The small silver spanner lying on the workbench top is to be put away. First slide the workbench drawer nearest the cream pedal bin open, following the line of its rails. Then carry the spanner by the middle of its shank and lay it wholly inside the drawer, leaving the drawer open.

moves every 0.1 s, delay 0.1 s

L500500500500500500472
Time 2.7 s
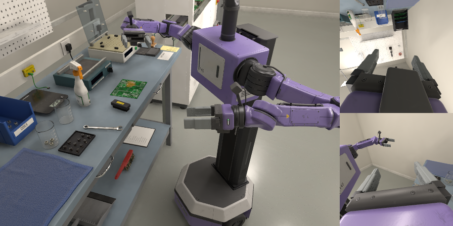C537 R466616531528507404405486472094e498637648 L512620406401511511486468406094e643633428

L493508504496502499500
L480521508491504496500
L465537513484507493500
L453550517479510492500
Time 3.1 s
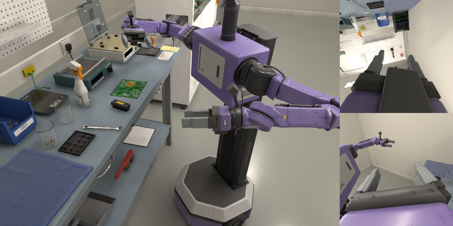C537 R466616531528507404405486472094e499637648 L507625408402515513482461410066e640632425

L446558520475512491500
L445563522473513492500
L445565524472514493500
L447567524472514494500
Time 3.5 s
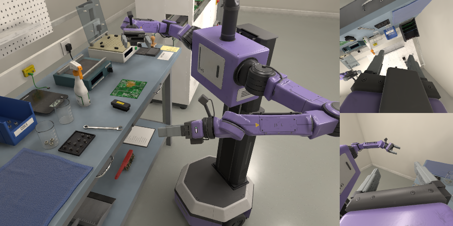C537 R466616531528507404405486472094e498637648 L492641413406526520468443424066e630629415

L448568525473515495500
L450569525473515497500
L451570525473515499500
L454571525473515500500
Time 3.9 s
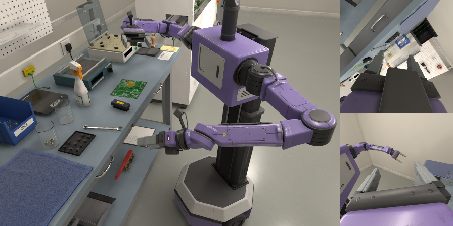C537 R466616531528507404405486472094e498637648 L474665422411539526454424454066e605630404

L456572525473515502500
L459573526474514503500e437520497
L462574526475513505500e438524502
L465574527476513507500e433511505
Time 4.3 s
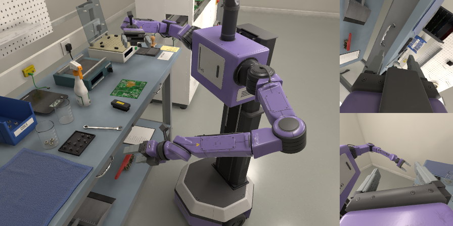C537 R466616531528507404405486472094e498637648 L460688430415544528451414485066e585635402

L471568524478511508500e436501509
L477557520481509508500
L485542512486505506500
L492525505491503504500
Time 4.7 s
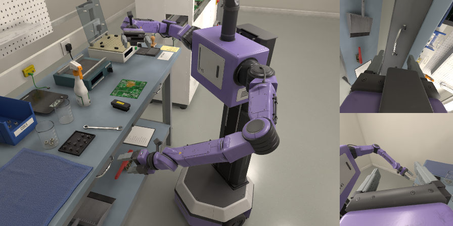C537 R465616531528507404405486472094e498637648 L452707438414543528458410509066e567637405

L497512502
hold
hold
hold
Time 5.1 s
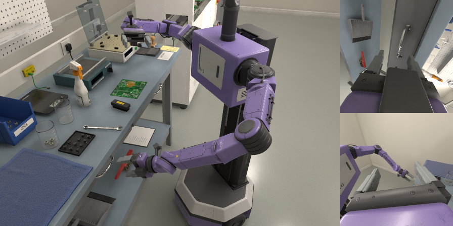C537 R466616531528507404405486472094e498637648 L451710438414542528460409513066e564638405

L498501500500500500474
L486503503
L472506507e477511511
L459510512500501500500
L452513514
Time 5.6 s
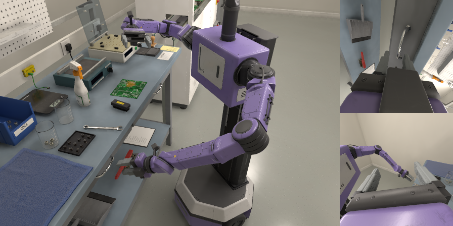C537 R466616531528507404405486472094e498637648 L446711440414542528460409513040e558641408

L456515514
L463513511
L477509507
L488504503
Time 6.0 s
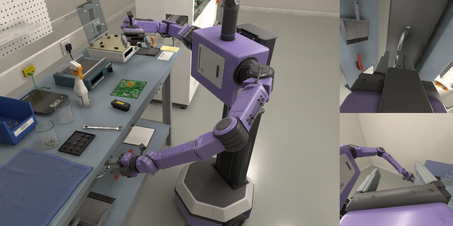C537 R465616531528507404405486472094e498637648 L433716444414542529460409513040e546643416

hold
hold
hold
hold
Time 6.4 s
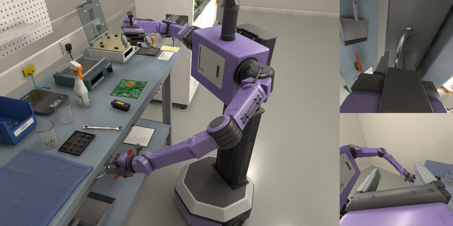C537 R466616531528507404405486472094e498637648 L431716444414542528460409513040e545643417

R495509485503500497462 L500500500500500500460
R490519469506501494500 L501500500
R483531450509504492500 L507500497
R479539439511510490500 L516501494
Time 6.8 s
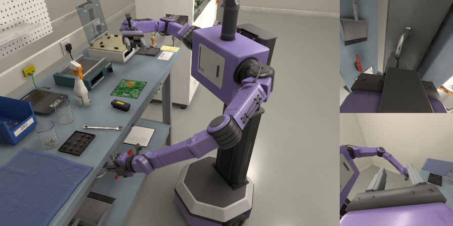C537 R464619526528509404405491471056e496633647 L431716445414542528460409514011e545643417

R477546433513519491500 L531501489e528501482
R479548433514526492500 L547501484e542499475
R482547437513533493500 L564501478e553498471
R486543443512536495500 L574501474e559493471
